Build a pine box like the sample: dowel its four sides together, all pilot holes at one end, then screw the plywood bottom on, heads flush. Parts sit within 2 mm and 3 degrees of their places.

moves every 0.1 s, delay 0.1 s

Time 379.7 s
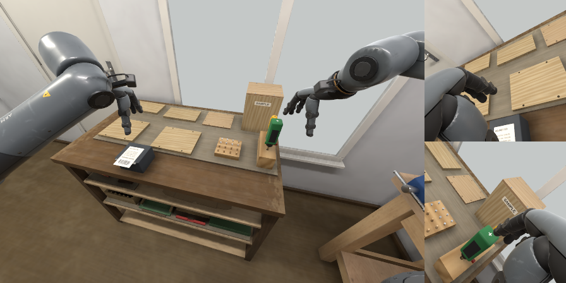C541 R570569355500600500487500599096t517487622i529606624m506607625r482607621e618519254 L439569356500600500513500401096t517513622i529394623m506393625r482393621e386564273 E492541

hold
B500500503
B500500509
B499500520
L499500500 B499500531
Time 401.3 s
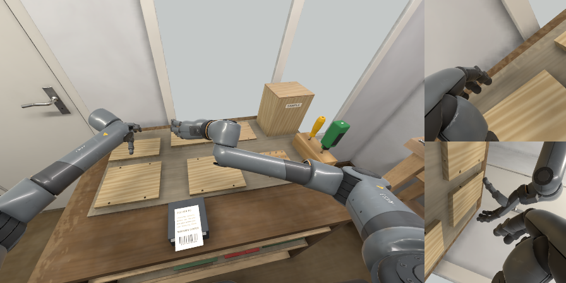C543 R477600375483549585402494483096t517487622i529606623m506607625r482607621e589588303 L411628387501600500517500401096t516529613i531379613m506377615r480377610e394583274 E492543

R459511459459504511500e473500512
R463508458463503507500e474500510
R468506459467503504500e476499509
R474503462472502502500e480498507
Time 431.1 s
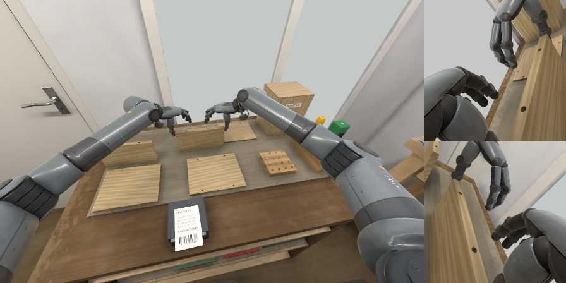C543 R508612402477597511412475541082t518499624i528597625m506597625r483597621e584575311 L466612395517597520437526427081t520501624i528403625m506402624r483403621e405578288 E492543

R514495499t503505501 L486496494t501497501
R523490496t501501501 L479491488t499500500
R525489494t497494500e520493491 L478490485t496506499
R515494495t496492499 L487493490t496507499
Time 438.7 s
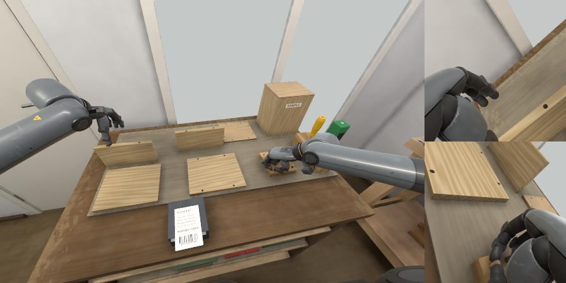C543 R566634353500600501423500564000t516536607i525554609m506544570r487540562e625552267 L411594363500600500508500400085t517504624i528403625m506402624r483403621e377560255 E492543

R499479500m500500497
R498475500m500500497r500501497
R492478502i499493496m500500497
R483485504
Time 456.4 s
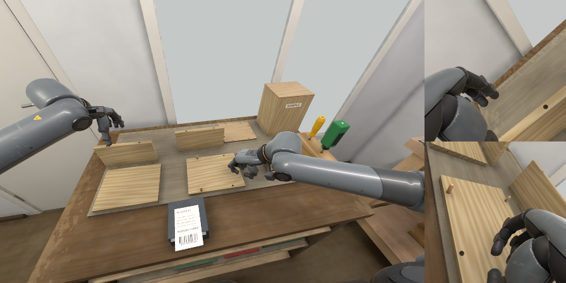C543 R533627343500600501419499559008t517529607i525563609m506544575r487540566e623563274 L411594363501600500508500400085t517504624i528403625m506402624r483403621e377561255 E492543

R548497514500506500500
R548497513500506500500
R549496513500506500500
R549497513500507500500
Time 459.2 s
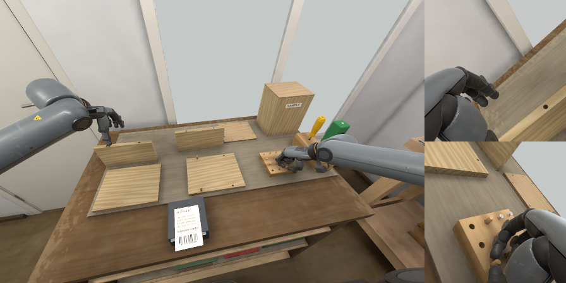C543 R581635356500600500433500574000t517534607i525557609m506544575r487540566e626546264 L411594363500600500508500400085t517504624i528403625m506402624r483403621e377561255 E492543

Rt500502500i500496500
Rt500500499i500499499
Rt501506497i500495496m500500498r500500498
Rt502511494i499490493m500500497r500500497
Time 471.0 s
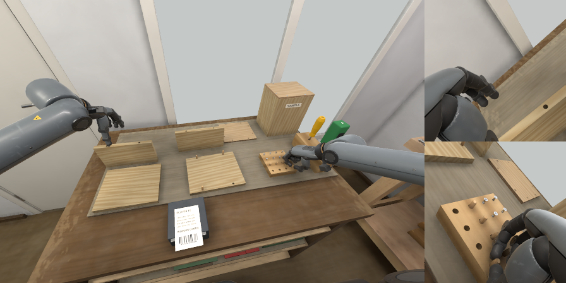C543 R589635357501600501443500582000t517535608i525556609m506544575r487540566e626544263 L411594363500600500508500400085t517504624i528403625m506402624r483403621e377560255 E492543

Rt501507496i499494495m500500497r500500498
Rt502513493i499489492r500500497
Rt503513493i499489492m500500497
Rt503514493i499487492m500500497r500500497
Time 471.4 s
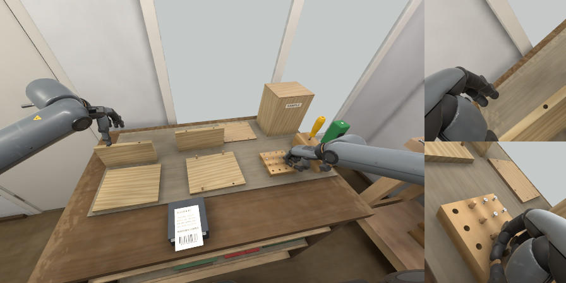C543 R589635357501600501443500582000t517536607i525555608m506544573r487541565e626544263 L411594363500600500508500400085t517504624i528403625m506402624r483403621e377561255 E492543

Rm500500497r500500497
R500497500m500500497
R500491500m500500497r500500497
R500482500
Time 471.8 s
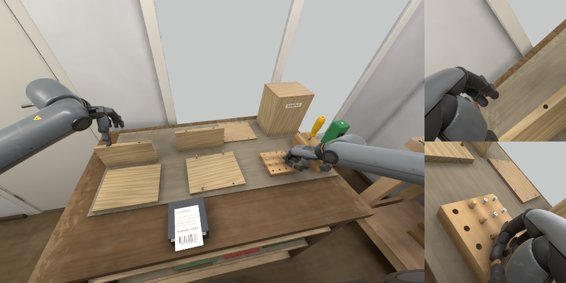C543 R589635357501600501443500582000t516536607i525554609m506544569r487541561e626544263 L411594363500600500508500400085t517504624i528403625m506402624r483403621e377561255 E492543

R500473500t504514492m500500497r500501497
R498463499500499500500
R495454498499498500500m500500497r500501498
R492449498500497500500
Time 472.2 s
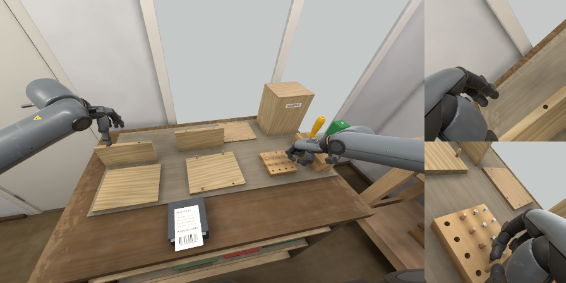C543 R589624357501600501442499582000t516537607i525554609m506544566r487541558e624535261 L411594363500600500508500400085t517504624i528403625m506402624r483403621e377560255 E492543

R491447497500496500500
R491447497499496501500m500501499r500501499
R491446497499496501500
R489450497499495500500
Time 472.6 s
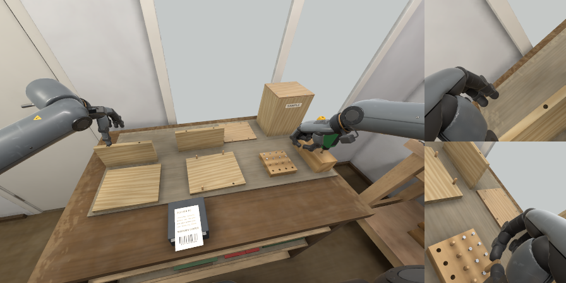C543 R585601356500600501438499579000t516537607i525554609m506544564r487542557e620522257 L411594363500600500508500400085t517504624i528403625m506402624r483403621e377561255 E492543

R485454496500493500500
R479464493500489500500
R471475491500485500500
R462486489499482500500
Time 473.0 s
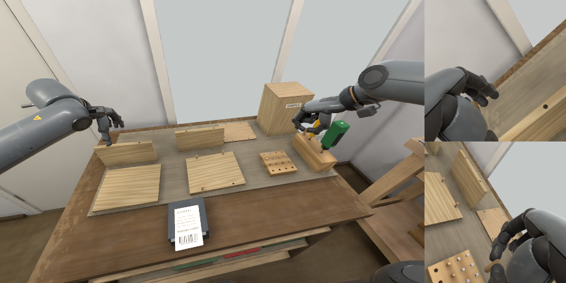C543 R578582354501600501430499572000t516537607i525554609m506545564r486543556e618518253 L411594363500600500508500400085t517504624i528403625m506402624r483403621e377561255 E492543

R454494487499479500500
R450499486500479501500
R449501485500482501500
R448501484500486500500
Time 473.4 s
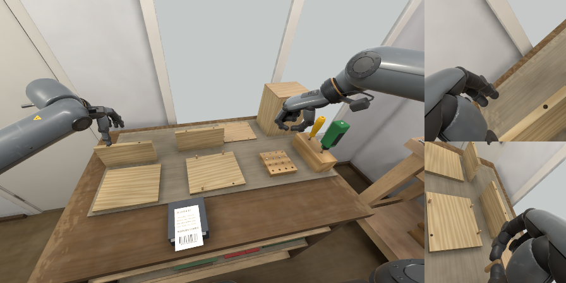C543 R559578348500600501412500548000t516537607i525554609m506545564r486543556e622527259 L411594363500600500508500400085t517504624i528403625m506402624r483403621e377561255 E492543

R449501485500489500500
R453505486500492501500
R460513488500494501500
R469524491500495501500
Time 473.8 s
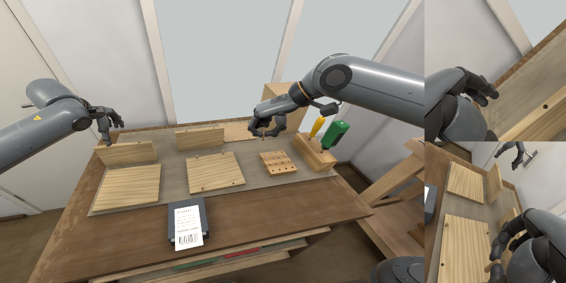C543 R538579342500600501405500532000t516537607i525554609m506545564r486543556e623542272 L411594363500600500508500400085t517504624i528403625m506402624r483403621e377560255 E492543

R478535493500495500500e496518514
R485544495500496500500
R489549497500496500500
R491553497500496501500
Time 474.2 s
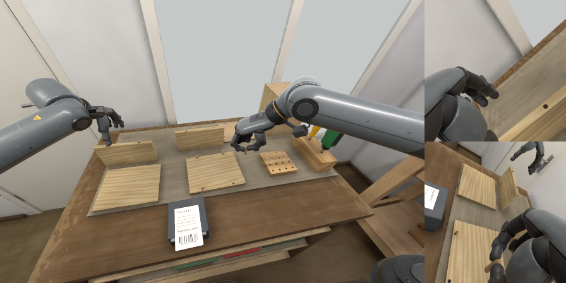C543 R528593339501600501403500525000t516537607i525554609m506545564r486543556e621550279 L411594363500600500508500400085t517504624i528403625m506402624r483403621e377560255 E492543

R492553497500497501500
R492551497500497500500
R492547498501497500500
R494540498501497500500
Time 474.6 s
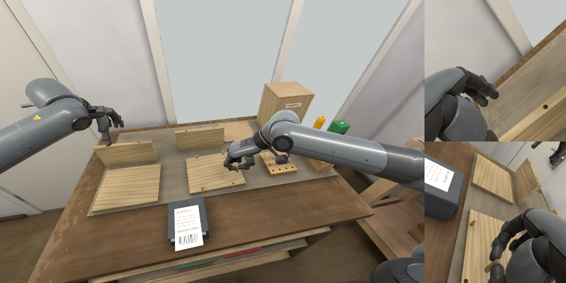C543 R524616338500600500402500520000t516537607i525554609m506545564r486543556e619562282 L411594363500600500508500400085t517504624i528403625m506402624r483403621e377560255 E492543

R497530499
R499518499
R500508499
hold
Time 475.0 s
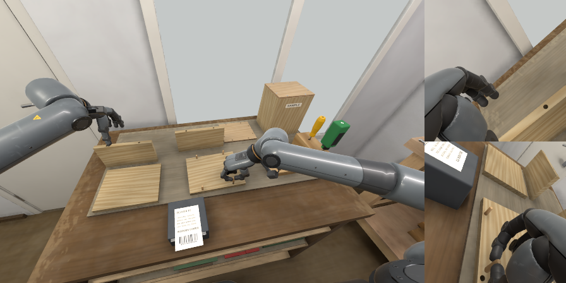C543 R522629337500600500402500517000t516537607i525554609m506545564r486543556e617570283 L411594363500600500508500400085t517504624i528403625m506402624r483403621e377560255 E492543

R500499500
hold
hold
R502504503
R504508506
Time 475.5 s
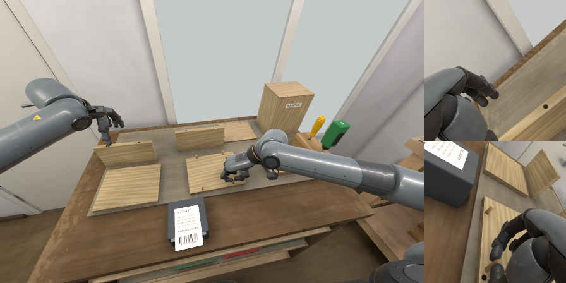C543 R522630337500600501402500517000t516537607i525554609m506545564r486543556e617570283 L411594363500600500508500400085t517504624i528403625m506402624r483403621e377560255 E492543

R503509505
R501507502
R500506500
R500506500
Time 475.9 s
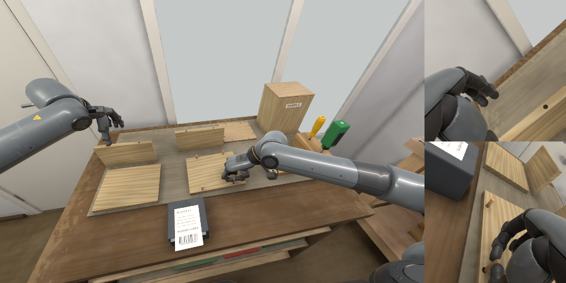C543 R523633339500600501402500517000t516537607i525554609m506545564r486543556e617572283 L411594363500600500508500400085t517504624i528403625m506402624r483403621e377560255 E492543

R500508500
R500509500
R500511500
R500513499
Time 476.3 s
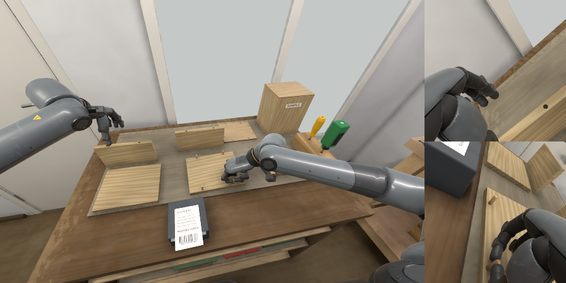C543 R523636339500600501402500517000t516536607i525554608m506545564r486543556e616573283 L411594363500600500508500400085t517504624i528403625m506402624r483403621e377560256 E492543

R501511499
R501508499t505515493
R501504499
R501501499
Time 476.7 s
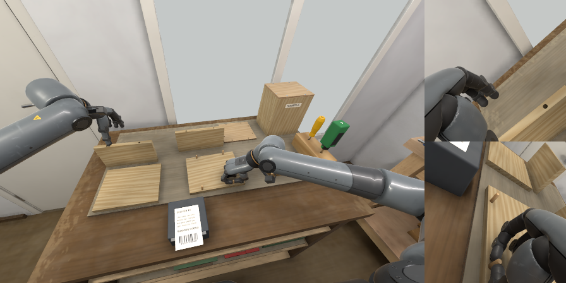C543 R523637340500600501402500517000t516536606i525554608m506545564r486543556e616574283 L411594363500600500508500400085t517504624i528403625m506402624r483403621e377561256 E492543

R501501499
R501501499
hold
hold
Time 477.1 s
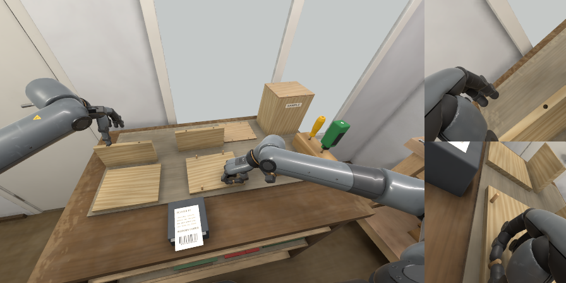C543 R523637339500600501402500517000t516536607i525554609m506545564r486543556e616574283 L411594363500600500508500400085t517504624i528403625m506402624r483403621e377560255 E492543

hold
hold
hold
Rt505513494
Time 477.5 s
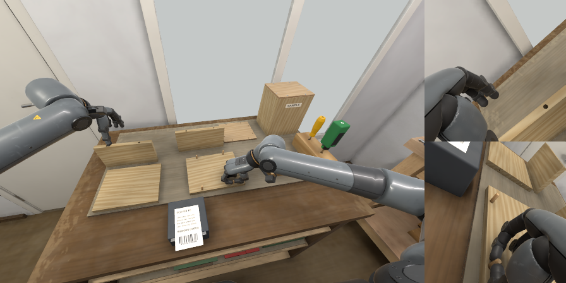C543 R523637339500600501402500517000t517537607i525555609m506545564r486543556e616574283 L411594363500600500508500400085t517504624i528403625m506402624r483403621e377560255 E492543

Rt505514493i499486491
hold
hold
hold
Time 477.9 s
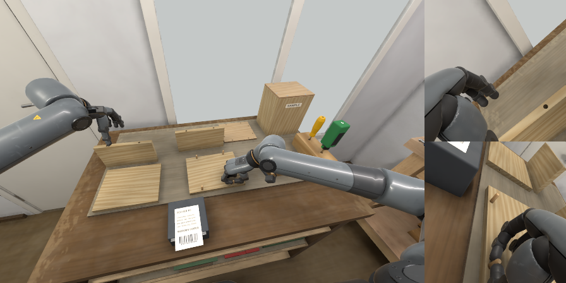C543 R523637339500600501402500517000t517537607i525555609m506545564r486543556e616574283 L411594363500600500508500400085t517504624i528403625m506402624r483403621e377560255 E492543

hold
Rt503510495i499490493 L513502505t499498500i500503500m500504500r500504500
R501501500t501503499i500497499 L525503509500499500500t499493500i499508500m500509500r501509500
R501500500t500499500i500501500 L531504511t500490500i499511500m500512501r501512500
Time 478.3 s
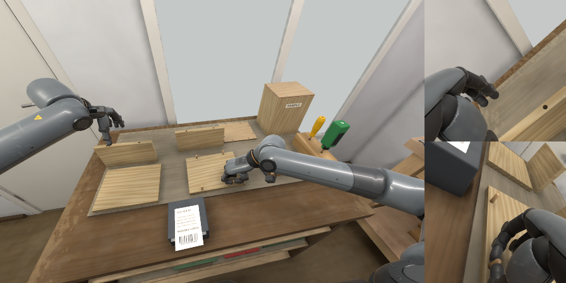C543 R523637339500600501402500517000t517537607i525555609m506545564r486543556e616574283 L413594364500600500508500400084t517503624i528403625m506403624r483403621e378561257 E492543

R501498500t500498500 L530504511500499500500t500491499i499511499m500512500r501512500
R500493500t500498500i500502500 L530504510500499500500t500491500i499510500m500505500r500505500e511507520
R500487501t500497500i500502500 L530504510500499500500t500492500i500505500m500505500r500505500e512504521
R501482503500501500500t500494500i501507499m500499502r500499502 L529504510500499500500t500496500i500503500m500504500
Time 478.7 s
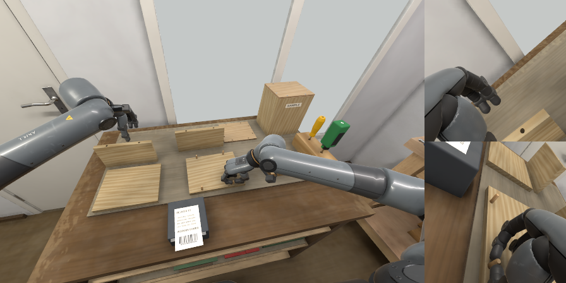C543 R523636339500600500402500517000t517535607i525556609m506545564r486543556e616573283 L426596368500600500510500400059t517492624i527417624m506416625r484417621e383565266 E492543

R503481507501503500500t501496501i501506500m500500506r500499505 L529504510500499500500t500497500
R507485517502507499500m500500506r500499505 L529503510i500503500m500501500
R511491525502511498500m500500506r500499505 L529503510500499500500t501487498i499508499m500504499
R511496527502512498500t500499500m500500505r500499505 L523503508t500498500i500501500m500501500
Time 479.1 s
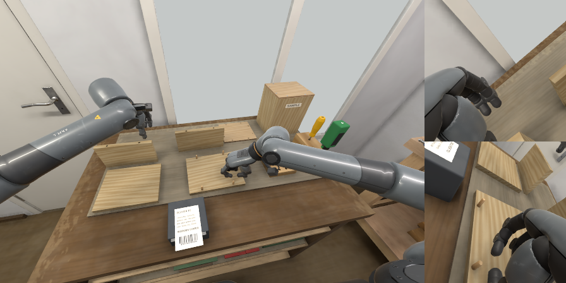C543 R525629343501600502403501523007t517530608i525563609m506545568r487542560e617570283 L438598373500600500511500401051t517487624i527420624m506420625r484419621e389568275 E492543

R510498525502511499500m500499505r500499505e498497504 L518503507t500501500i500498500m500499500
R510498523502510499500 L515502505
R510497523502510498500 L514502504501499500500m500499500
R509498523502510498500 L514502505
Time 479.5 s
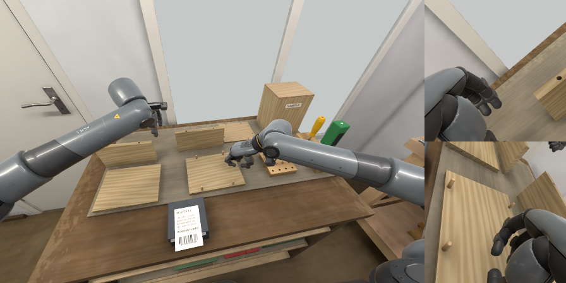C543 R529627354504600504408502539007t517529608i525563609m506544574r487540566e616569284 L447599376500600499512499401048t517485624i526421624m506420625r484419621e394569281 E492543

R509498523502510498500 L515501506t500501500
R510498523502510499500 L515502505
R510498523503510499500 L515503504
R509498523503510498500 L515502505500499500500
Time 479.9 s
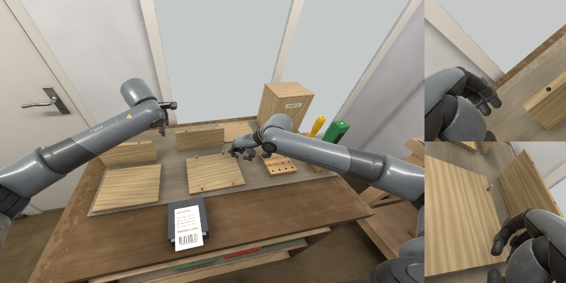C543 R534626364507600506415503552007t517529608i525563609m506544575r487540566e615570287 L453600378500600500513500401049t517486624i527420624m506420624r484419621e398571285 E492543

R509498522502509498500 L515501505
R509498523502509498500 L514501505
R510499523502510498500 L514502505
R509498522502510499500 L515502505
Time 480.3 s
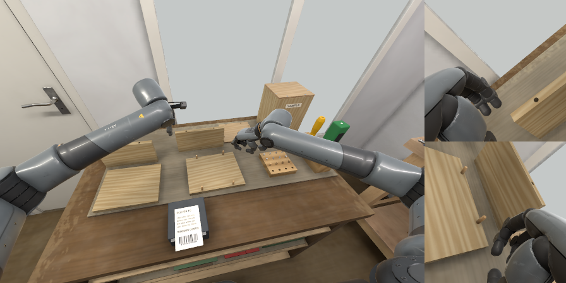C543 R538625374510599508423503564007t517529608i525563609m506544575r487540566e612572289 L460601380500600500514500401050t517486624i527420624m506420624r484419621e403571289 E492543

R509497523503510499500 L515502505500499500500
R509498523503510498500 L515502505
R510499523502510498500 L515502505
R509498522502510499500 L514502505
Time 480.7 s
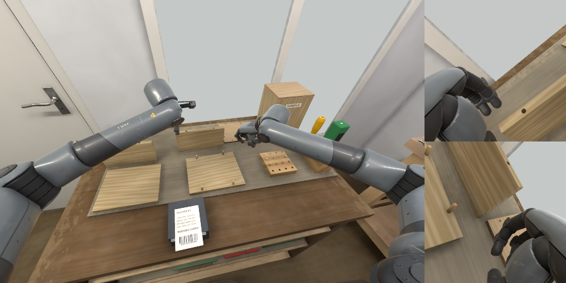C543 R542625384514599509434502575007t517529608i525563609m506544575r487540566e609574293 L466602382500600500515500401050t517486624i527420624m506420624r484419621e408572292 E492543

R509498523502510498500 L514501505e510497507
R509498523502510498500 L514501505500499500500e511497507
R510497523503510498500 L515502505e512498507
R510498523503510498500 L515502505
